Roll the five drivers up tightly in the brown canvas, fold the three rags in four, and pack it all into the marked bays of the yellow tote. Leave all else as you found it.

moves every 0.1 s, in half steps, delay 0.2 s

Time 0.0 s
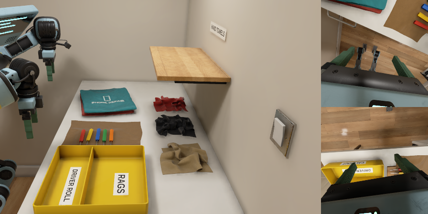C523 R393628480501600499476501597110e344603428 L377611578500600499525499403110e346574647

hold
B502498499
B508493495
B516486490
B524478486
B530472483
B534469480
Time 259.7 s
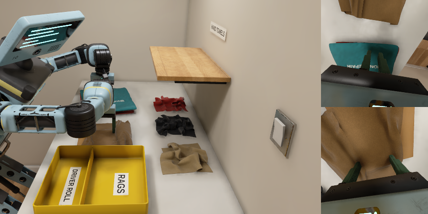C523 R443663544502600500400502493082e439609467 L434642592500600500400500490020e398602658

R494506500500500500504
hold
R493508499499500502504
hold
R493508499500500500504
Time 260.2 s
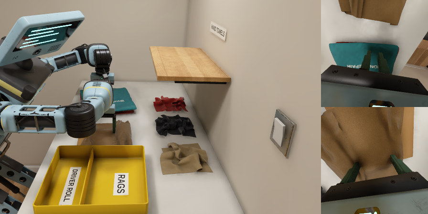C523 R443663544502600500400502493092e439609466 L434642592500600500400500490020e398602658

hold
R493508499500500500505
R493508499
R494508500499500502504
R494506500
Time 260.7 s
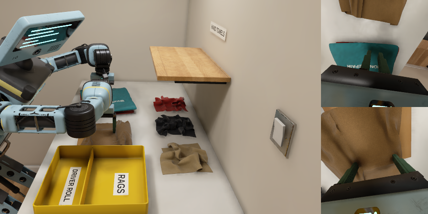C523 R442663544502600500400502493100e439609466 L434642592500600500400500490020e398602658

R494506500500500500504
R494508500
R494508500
hold
R496508499
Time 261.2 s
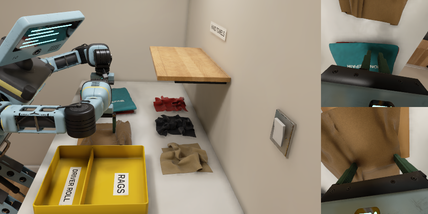C523 R441663544502600500400502493106e439609466 L434642592500600500400500490020e398602658

hold
hold
hold
hold
hold
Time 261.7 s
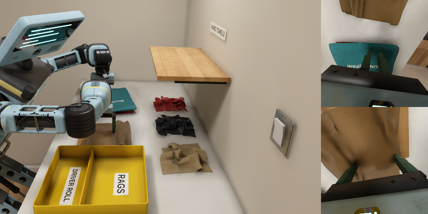C523 R440663544502600500400502493106e439609466 L434642592500600500400500490020e398602658

hold
hold
hold
hold
hold
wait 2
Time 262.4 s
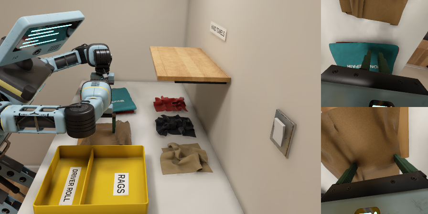C523 R440663544502600500400502493106e439609466 L434642592500600500400500490020e398602658

hold
hold
hold
hold
hold
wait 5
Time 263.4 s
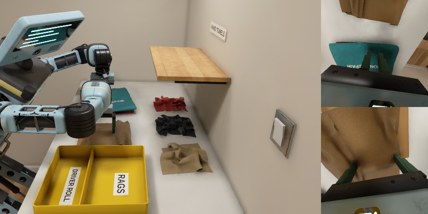C523 R440663544502600500400502493106e439609466 L434642592500600500400500490020e398602658

hold
hold
hold
hold
hold
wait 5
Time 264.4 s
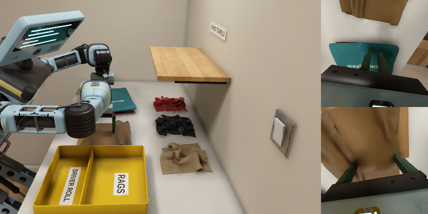C523 R440663544502600500400502493106e439609466 L434642592500600500400500490020e398602658

hold
hold
hold
hold
hold
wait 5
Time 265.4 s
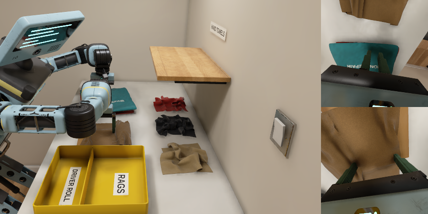C523 R440663544502600500400502493106e439609466 L434642592500600500400500490020e398602658

hold
hold
hold
hold
hold
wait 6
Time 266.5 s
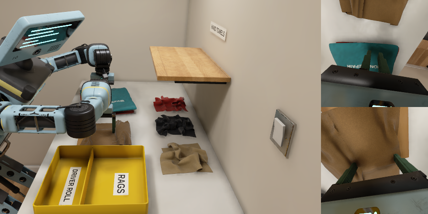C523 R440663544502600500400502493106e439609466 L434642592500600500400500490020e398602658

hold
hold
hold
hold
hold
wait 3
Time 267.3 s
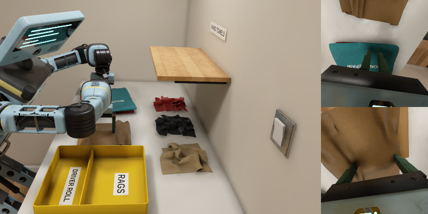C523 R440663544502600500400502493106e439609466 L434642592500600500400500490020e398602658

hold
hold
hold
L517502499496500499497
L535504496490500499500
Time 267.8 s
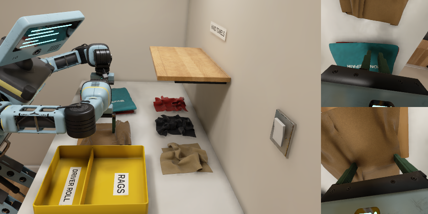C523 R440663544501600500400501493106e439609466 L434642592500600500400500490020e398602658

L555506492484500500493
L567508487483500498492
L568512483481498497500
L567514479480498498500
L565516475480500498500e520516480
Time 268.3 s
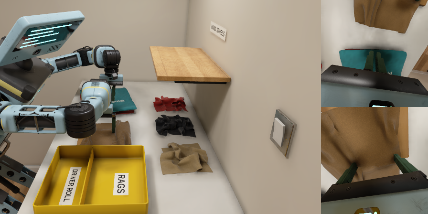C523 R440663544501600500400501493106e439609466 L447643590501599489401500490008e401605657

L566520467479500497500e520514477
L563524462480500496500
L561526455481500497492
L553530448480500498500
L548528446481500497500
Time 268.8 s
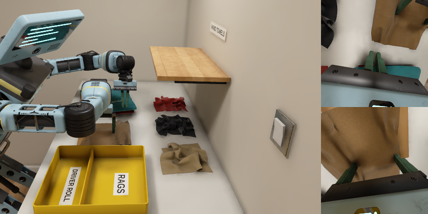C523 R440663544501600500400501493106e439609466 L465648582503595470401500490008e406610651

L536526444486500498500
L527522442491500498500
L523524438
L520522435e527506452
L514526432e524506452
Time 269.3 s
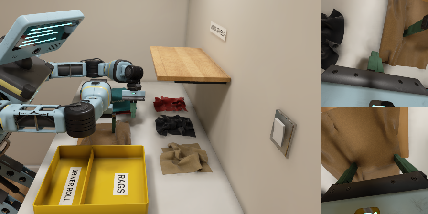C523 R440663544501600500400501493106e439609466 L475655567504591458401500490000e414617640

L510530437e520506456
L504528453
L501524469
L500514484
hold
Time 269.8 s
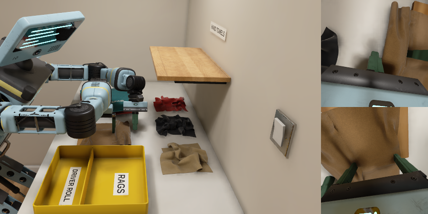C523 R440663544501600500400501493106e439609466 L478663551504591458401500490000e420619628

hold
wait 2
R500506500499500502500
R500506500499500504500 L500500500
R501506498499500504500
R501506498 L500500500
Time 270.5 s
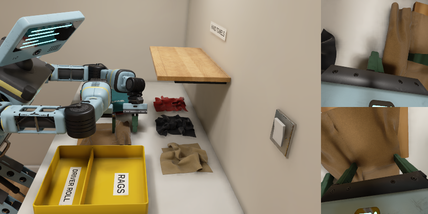C523 R440663544501600500400501493107e439609466 L478664550505591458401500490000e421620627

hold
hold
hold
R503506500499500504490
R508506499
R508506499500500506490
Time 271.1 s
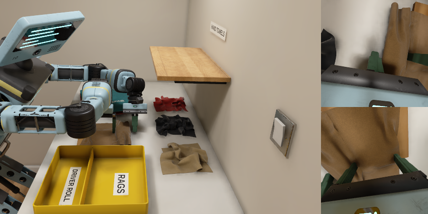C523 R440663544500600500400500493107e439610467 L478664550505591458401500490000e421620627

R508506499
R508506499499500504490
R511506499499500504500
R511506499499500504491
R513508501499502504500
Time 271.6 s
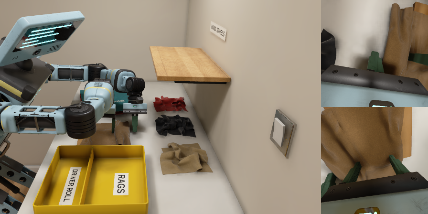C523 R443663544498600500400498493078e439610467 L478664550505591458401500490000e421620627

R510506501499500504491
R511506499499500504500
R508506499
R506508500500500503500
hold
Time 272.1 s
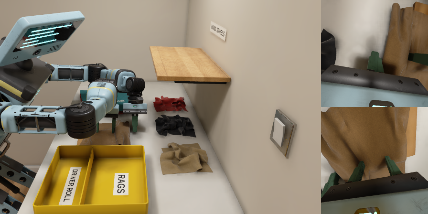C523 R446663544496600499400496493060e439610468 L478664550505591458401500490000e421620627

R500508500
hold
R500508500500500500500
R500506500500500497500
R500506500501500496500
R500506500501500496500
